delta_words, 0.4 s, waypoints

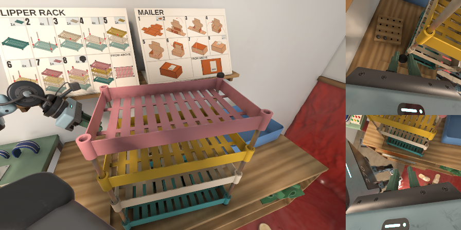R 227 178 36, -42 82 39, 68 0 73, 24. L -277 343 406, 57 77 28, 43 1 -90, 23. Base. Head 27 36. Camera 636, 0 59 81, 100 0 0

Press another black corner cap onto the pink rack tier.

R right 0 L right 30 up 145 near 61 cw 4 tipright 2 close 23 E500500
